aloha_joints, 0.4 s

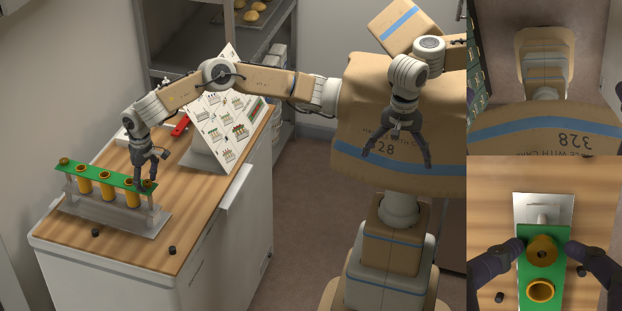R joints -44 128 -4 50 -61 54 84, 315 -694 199, 0 0 -100, 100 -6 0, 36, tips 0 -27 146, 0 26 146. L joints 167 -14 -126 77 -28 83 -63, 284 -10 434, 0 0 -100, 0 -100 0, 126, tips 0 75 146, 0 -74 147. Torso joints 541. Base. Camera 1487 87 1390, -72 -31 -63, -36 93 -5
[2.919, -0.237, -2.198, 1.346, -0.493, 1.454, -1.098, 1.00, 0.000, 0.075, 0.146, 0.000, -0.074, 0.147, -0.760, 2.233, -0.068, 0.876, -1.062, 0.938, 1.461, 0.29, 0.000, -0.027, 0.146, 0.000, 0.026, 0.146, 0.541, 0.000, 0.000, 0.000]

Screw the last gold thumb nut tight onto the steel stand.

[2.919, -0.237, -2.198, 1.345, -0.493, 1.454, -1.098, 1.00, 0.000, 0.075, 0.146, 0.000, -0.074, 0.147, -0.667, 2.285, -0.300, 1.026, -0.745, 0.985, 0.743, 0.29, 0.000, -0.028, 0.146, 0.000, 0.027, 0.146, 0.541, 0.000, 0.000, 0.000]
